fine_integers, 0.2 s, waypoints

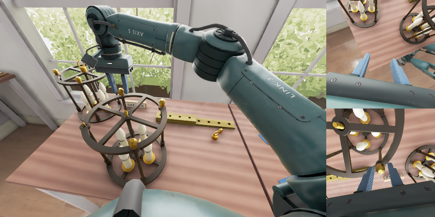R 522 59 275, -1 2 -100, 33 94 1, 35. L 452 432 355, 25 -35 -90, -82 -57 0, 51. Base. Camera 112 -17 516, 74 -16 -66, -21 -98 0
52183,5869,27506,-5231,-30889,-230,3469,45187,43236,35499,25521,-13411,5772,5113,0,0,0

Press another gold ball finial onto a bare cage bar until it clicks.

52177,5869,27420,-5239,-30876,-207,3770,45171,43252,35447,25521,-13408,5767,5113,-17,6,2
